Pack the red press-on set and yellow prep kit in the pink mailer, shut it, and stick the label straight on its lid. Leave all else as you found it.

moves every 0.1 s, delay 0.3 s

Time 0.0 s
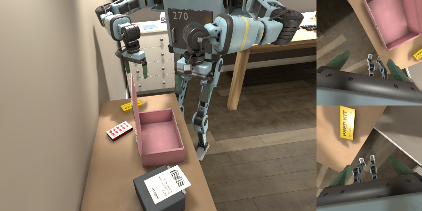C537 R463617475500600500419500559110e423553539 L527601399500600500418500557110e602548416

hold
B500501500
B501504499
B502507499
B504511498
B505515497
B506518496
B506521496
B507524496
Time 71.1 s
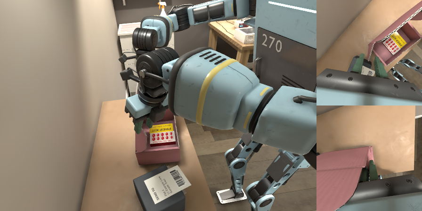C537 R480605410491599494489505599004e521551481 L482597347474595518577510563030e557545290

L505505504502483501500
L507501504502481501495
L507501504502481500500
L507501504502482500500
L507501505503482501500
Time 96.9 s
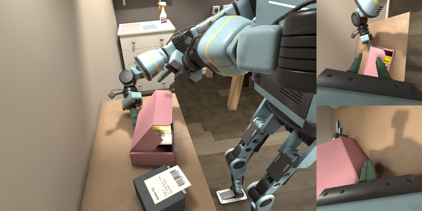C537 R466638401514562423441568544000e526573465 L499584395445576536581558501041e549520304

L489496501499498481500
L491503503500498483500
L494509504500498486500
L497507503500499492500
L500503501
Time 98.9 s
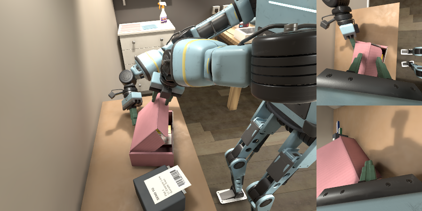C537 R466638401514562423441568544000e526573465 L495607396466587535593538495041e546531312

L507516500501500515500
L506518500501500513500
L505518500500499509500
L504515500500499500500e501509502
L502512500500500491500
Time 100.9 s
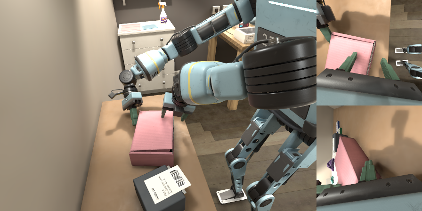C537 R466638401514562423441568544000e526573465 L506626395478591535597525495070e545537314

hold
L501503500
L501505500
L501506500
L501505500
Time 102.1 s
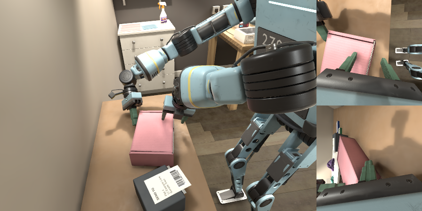C537 R466638401514562423441568544000e526573465 L506629395478591535597525495071e545539315

hold
hold
L501505500
R499499501500501500500 L501504500
R497495506500506500500 L501495500
R496488513500510500500 L501483500
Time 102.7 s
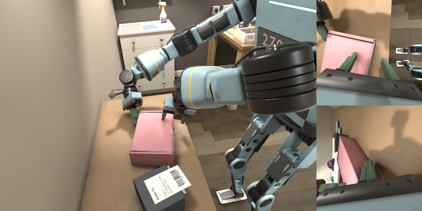C537 R466638401514562423441568544000e526574465 L506629395478591536597526495070e545539315

R497477519500508500500e505490544 L500465501e501475495
R498470521500505501500e503483538 L500456499500500501500e502468493
R499468521502502501500 L502460490499497506500
R500469519505499502500 L504470481499494511460
R503475509510498505500 L507485469498493515500
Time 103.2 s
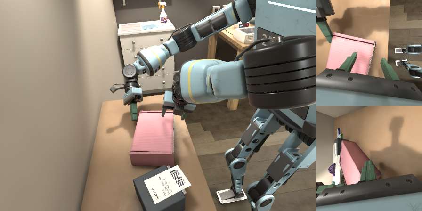C537 R465631407505562422447568550000e528570483 L506619395478591535597525495070e546530312

R506481496514498507500 L509498460498493516500
R510487486516498507500 L510507455498492516500
R511490482516498508500 L510512454498492516500
R511491480516498508500 L511514456497492517500
R512490481516498507500e487475486 L512513459496492517500
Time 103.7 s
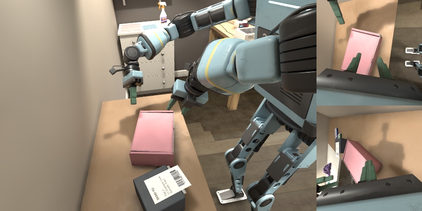C537 R467617411500574433441554560000e526558492 L510608380453584529588547505033e552527296

R512489482516498507500 L513512461496492516500e519529477
R511489482516498507500 L515511462495491516500e520529480
R511488480516498507500 L516509464495491516500e526536479
R512488479516498507500 L518508465495491516500e534543478
R512491482514498506500 L518509465494491516500e534541482
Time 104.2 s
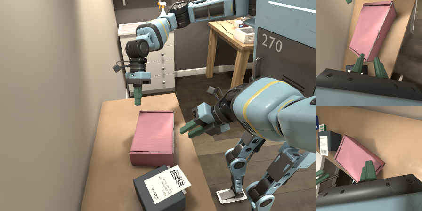C537 R473611401491590458433525569000e520545484 L517616356427567515568572513030e564543280

R509491487511499504500 L515507466494491516500e533535487
R504495494506500502500 L509507470494491516500e528530492
R501498498 L503507473494491515500
L494507480495492513500
L488505488496494510500
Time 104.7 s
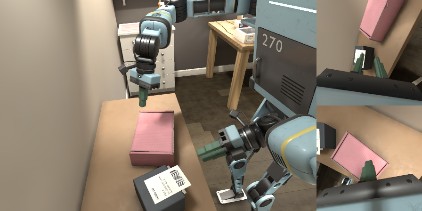C537 R478605391482596481429500571000e516537471 L526620337410543495541590514030e581563271

L491503494498497505500
hold
hold
L500500501500500500500
L498501500
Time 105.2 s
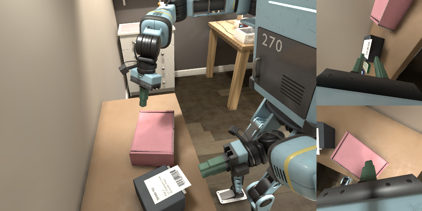C537 R478605391481597482429500571000e516537471 L523622329405525483523597511030e582569273

L490503499
L482505499
L475505498500499500500e489498506
L472504496500499500490e488496506
L477501496
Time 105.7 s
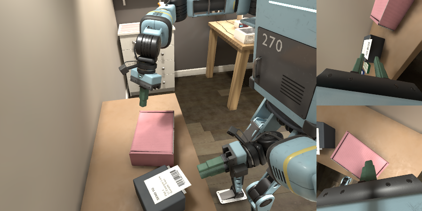C537 R478605391481597482429500571000e516537471 L520623329405525483523597511030e581569274

L485499497
L493499499
hold
L500500500
L500500500500500500480
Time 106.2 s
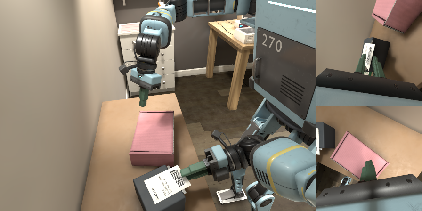C537 R478605391481597482429500571000e516537471 L508624327405525482523597512020e577567276

hold
L500500499
hold
L500502500
hold
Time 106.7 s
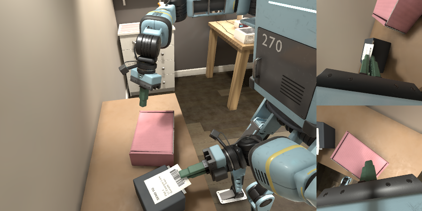C537 R478605391481597482429500571000e516537471 L508624327405524482522597511000e577567276

hold
hold
L501494500
L503485500
L505475501e502486492
L506469503500501500500e501483491
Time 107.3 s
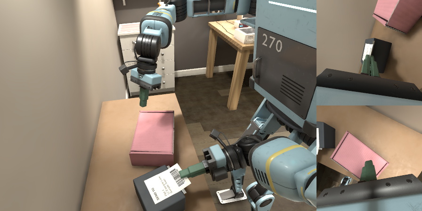C537 R478605391482597482429500571000e516537471 L508624327405524482523597511000e577567275

L503464509500504501500e500481491
L500466518500508501500e498483494
L493480533500511502500e488492506
L487497546499513502500e479503519
L485506552499514501500e475508525
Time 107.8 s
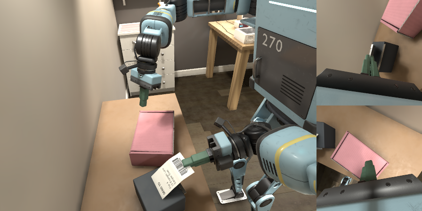C537 R479605391482597482429500571000e516537471 L510608330404524486523597511000e578558271

L485508553500514500500e476507526
L486509552500514500500e478505526
R500500498 L487508552500515500500e480503526
R499505490 L489510549500515498500e482502525
R498509482 L489511544500513498500e484502524
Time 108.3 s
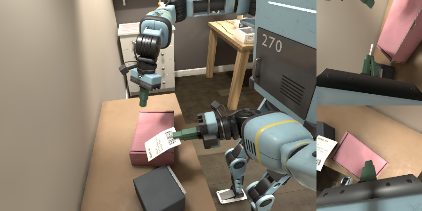C537 R478606391482597482429500571000e516537471 L503608356403523510523597504000e565561284

R497509479 L491508533500510498500
R498508481 L494505522500507499500
R499505488 L498502511
hold
hold
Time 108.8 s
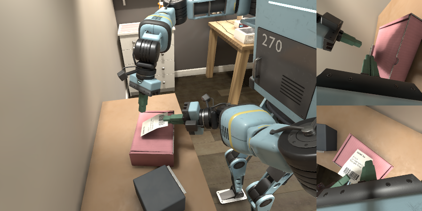C537 R477609384482597482429500571000e515540462 L497612379408525532526597498000e558562295

hold
R501508500 L501507496
R501516500 L501514492
R502523500 L501519493
R501524499 L500519496e502508503
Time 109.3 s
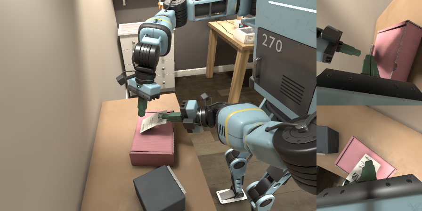C537 R477610382481597482429500571000e516541461 L497613381409524533525597498000e558562295

R501525500 L501519500
R500521500 L500515500
R500516501 L500509500
R500512500
R500510500 L500500500
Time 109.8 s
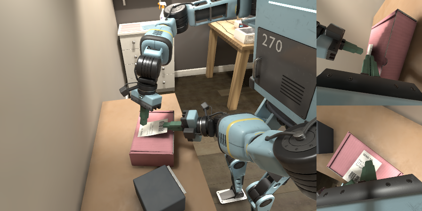C537 R478622382482597482429500571000e516548459 L498622378409524533525597498000e560568296

R500508500
R500507500
hold
hold
hold
